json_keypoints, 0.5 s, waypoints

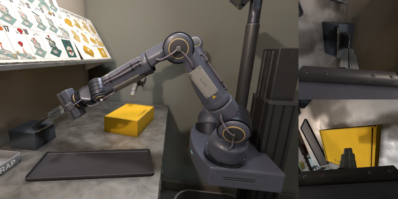R 504 -126 152, 20 52 -83, -16 -82 -55, 0. L 745 227 132, 88 -1 -48, 48 -1 88, 0. Base. Camera 290 839 365, 12 -96 -24, -99 -13 3
{"right": {"points": [480.0, -189.2, 251.2, 505.9, -118.3, 157.4, 502.8, -134.6, 146.3]}, "left": {"points": [640.2, 229.0, 189.4, 750.2, 227.2, 140.4, 740.3, 227.3, 122.6]}, "base": [0.0, 0.0, 0.000]}

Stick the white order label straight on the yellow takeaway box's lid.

{"right": {"points": [480.0, -189.3, 251.2, 505.8, -118.4, 157.4, 502.7, -134.7, 146.3]}, "left": {"points": [491.0, 116.9, 206.0, 600.5, 99.1, 158.7, 589.1, 101.0, 137.6]}, "base": [0.1, -0.1, 0.000]}
